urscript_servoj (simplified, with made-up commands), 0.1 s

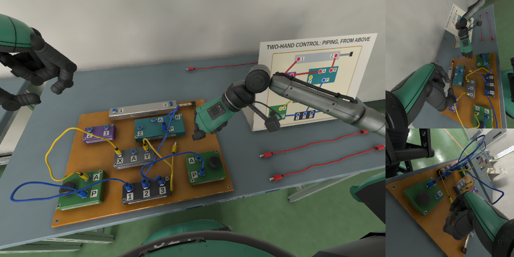R joints 46 60 -53 121 88 -66 -61, 384 -123 889, 22 0 -98, -25 97 -6, 7, tips 18 31 106, 18 63 108, 6 43 74, -10 40 66, -21 39 59. L joints 88 77 -51 136 108 -76 8, 335 155 1137, 0 0 -100, -58 82 1, 6, tips 17 -32 107, 18 -62 108, 7 -43 74, -10 -40 66, -21 -39 60. Torso joints 270. Base. Head -11 49. Camera 117 -15 1314, 57 -13 -81, -20 -98 2
right: servoj([0.8012, 1.0451, -0.9248, 2.1099, 1.5364, -1.1523, -1.0614])
right: rq_move(237)
right: set_thumb([0.018, 0.031, 0.106])
right: set_index([0.018, 0.063, 0.108])
right: set_middle([0.006, 0.043, 0.074])
right: set_ring([-0.010, 0.040, 0.066])
right: set_little([-0.021, 0.039, 0.059])
left: servoj([1.5278, 1.3510, -0.8887, 2.3762, 1.8772, -1.3269, 0.1341])
left: rq_move(239)
left: set_thumb([0.017, -0.032, 0.107])
left: set_index([0.018, -0.062, 0.108])
left: set_middle([0.007, -0.043, 0.074])
left: set_ring([-0.010, -0.040, 0.066])
left: set_little([-0.021, -0.039, 0.060])
set_torso([0.270])
set_base([0.000, 0.000, 0.0000])
set_head([-0.1986, 0.8519])

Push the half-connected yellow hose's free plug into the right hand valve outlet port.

right: servoj([0.8020, 1.0334, -0.9311, 2.1116, 1.5229, -1.1514, -1.0495])
right: set_thumb([0.017, 0.031, 0.106])
right: set_ring([-0.010, 0.040, 0.065])
right: set_little([-0.022, 0.039, 0.059])
left: servoj([1.5274, 1.3515, -0.8887, 2.3758, 1.8774, -1.3266, 0.1333])
left: set_ring([-0.010, -0.041, 0.066])
